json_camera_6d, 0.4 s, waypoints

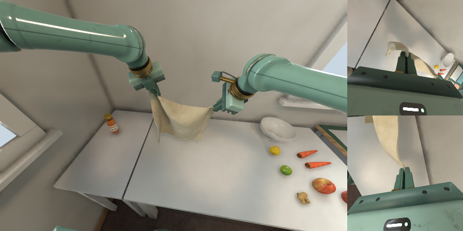R 173 -31 471, -23 35 91, 20 -89 40, 3. L -69 -93 477, 23 42 88, 93 -35 -7, 4. Base. Head 8 42. Camera 659, 0 -74 -67
{"right": {"position": [0.173, -0.031, 0.471], "rotation": [-0.953, -0.272, -0.134, 0.199, -0.895, 0.399], "gripper": 0.003}, "left": {"position": [-0.069, -0.093, 0.477], "rotation": [-0.277, -0.836, 0.474, 0.934, -0.350, -0.071], "gripper": 0.004}, "base": [0.000, 0.000, 0.000], "head": [0.138, 0.733]}

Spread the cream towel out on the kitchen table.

{"right": {"position": [0.182, -0.041, 0.472], "rotation": [-0.965, -0.242, -0.097, 0.181, -0.890, 0.418], "gripper": 0.004}, "left": {"position": [-0.067, -0.084, 0.487], "rotation": [-0.525, -0.701, 0.484, 0.820, -0.568, 0.067], "gripper": 0.000}, "base": [0.000, 0.000, 0.000], "head": [0.140, 0.732]}
